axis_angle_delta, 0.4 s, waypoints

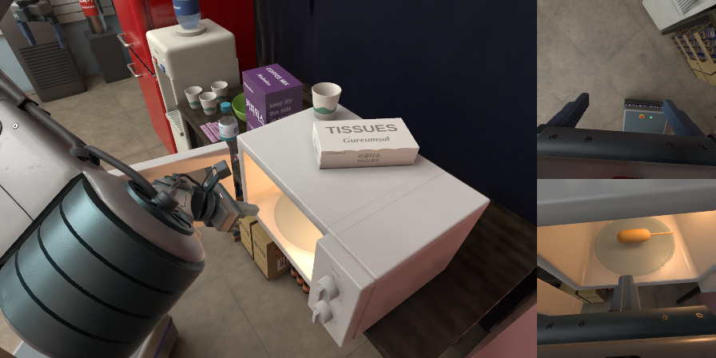R 276 -577 848, 55 -55 -63, -70 -71 0, 0. L 725 239 1009, 0 0 -100, 0 -100 0, 110. Camera -179 -728 1393, 71 17 -69, 22 -98 -2

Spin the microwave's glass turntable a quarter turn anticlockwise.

right position: 4.5 -2.0 -5.9; rotation: 0.11 0.42 0.90 7.0
left position: 0.0 0.0 0.0; rotation: -0.62 -0.79 -0.01 0.1
